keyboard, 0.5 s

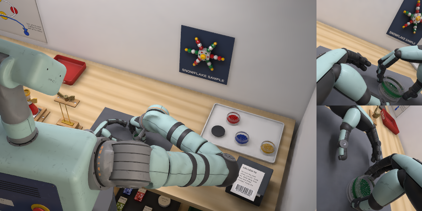R -84 1124 870, -1 100 0, -61 0 79, 47, tips 13 7 105, 18 65 106, 3 67 106. L -138 1114 876, 94 34 -4, -4 -1 -100, 70, tips 13 2 104, 18 -81 105, 4 -80 105. Base. Camera 1154, -1 74 67, 100 1 0

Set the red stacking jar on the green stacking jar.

R> d59 r54 w15 e5 z20 thumb 0 -7 0 index 0 13 0 middle 0 12 0 L> d33 f10 s1 x1
